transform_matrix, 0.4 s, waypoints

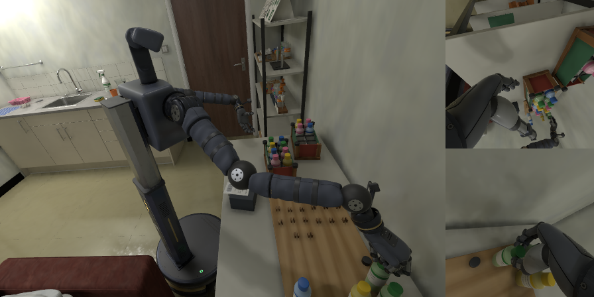R 173 -915 936, 0 0 -100, 3 -100 0, 20, tips 15 29 124, 24 64 125, 5 64 125, -10 40 59, -21 40 54. L 575 -94 972, -28 -96 7, 9 5 99, 96, tips 15 12 123, 21 -106 124, 4 -106 125, -13 -107 122, -28 -104 102. Base. Camera -310 -907 1572, 51 67 -54, 73 -67 -13
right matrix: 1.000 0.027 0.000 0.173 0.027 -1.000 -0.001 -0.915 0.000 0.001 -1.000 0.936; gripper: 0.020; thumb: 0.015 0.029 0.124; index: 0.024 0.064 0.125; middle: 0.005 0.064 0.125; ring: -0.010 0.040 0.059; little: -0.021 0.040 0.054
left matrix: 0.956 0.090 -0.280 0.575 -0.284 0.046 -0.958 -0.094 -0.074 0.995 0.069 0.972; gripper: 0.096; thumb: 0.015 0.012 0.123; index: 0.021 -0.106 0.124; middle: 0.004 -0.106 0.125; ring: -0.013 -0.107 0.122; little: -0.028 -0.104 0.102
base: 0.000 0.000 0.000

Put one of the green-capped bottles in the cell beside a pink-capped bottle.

right matrix: 0.999 0.041 0.000 0.196 0.041 -0.999 0.001 -0.898 0.000 -0.001 -1.000 0.975; gripper: 0.005; thumb: 0.017 0.048 0.119; index: 0.022 0.054 0.122; middle: 0.006 0.055 0.122; ring: -0.011 0.042 0.056; little: -0.021 0.041 0.051
left matrix: 0.956 0.090 -0.279 0.575 -0.284 0.046 -0.958 -0.094 -0.073 0.995 0.070 0.972
